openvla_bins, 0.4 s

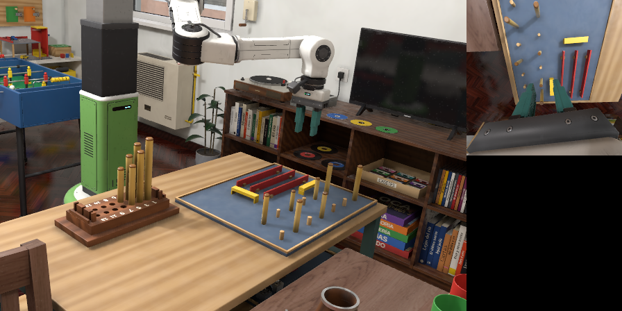R 209 -75 1486, -9 94 34, -84 -25 48, 36. Base. Camera 658, 8 -94 -33

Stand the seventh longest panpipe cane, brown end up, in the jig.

198 138 154 130 108 121 98 128 128 128
